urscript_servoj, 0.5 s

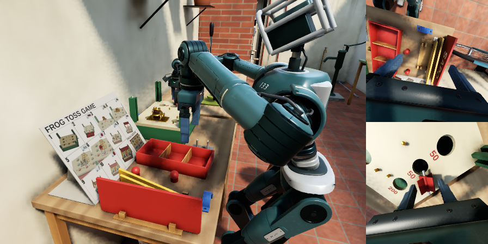R joints 103 44 -111 59 -76 85 -52, 579 -387 128, 1 0 -100, 90 -43 1, 52. L joints 143 73 -112 122 -62 107 -130, 319 314 280, 0 1 -100, 0 100 1, 110. Torso joints 336. Base. Camera 179 888 563, 25 -88 -40, -96 -28 1
servoj([1.7995, 0.7685, -1.9373, 1.0232, -1.3282, 1.4782, -0.9110]) # right
rq_move(135) # right
servoj([2.4895, 1.2722, -1.9480, 2.1238, -1.0856, 1.8638, -2.2681]) # left
rq_move(0) # left
set_torso([0.336])
set_base([0.000, 0.000, 0.0000])

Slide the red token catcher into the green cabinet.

servoj([1.9004, 0.7597, -1.9159, 1.2925, -1.3198, 1.5255, -0.4012]) # right
rq_move(145) # right
set_base([0.000, 0.000, -0.0001])
